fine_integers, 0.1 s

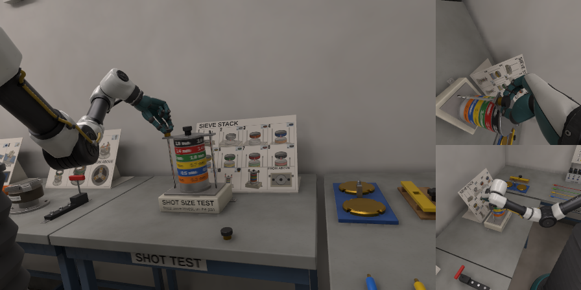R 573 -392 275, -21 -51 -84, 93 -37 -1, 22, tips 14 28 124, 24 66 125, 6 65 124, -10 43 56, -22 42 51. Base. Camera -421 -513 367, 98 -5 -17, -7 -99 -11
57300,-39175,27520,22656,15415,-6795,2248,1430,2778,12390,2416,6558,12478,625,6496,12436,-1024,4266,5607,-2186,4156,5068,0,0,0

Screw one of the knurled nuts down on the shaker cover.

57483,-39262,27534,25670,11217,-7795,753,1763,5590,11326,2175,5163,12090,582,5362,11997,-1043,4267,5605,-2145,4156,5054,-5,1,3
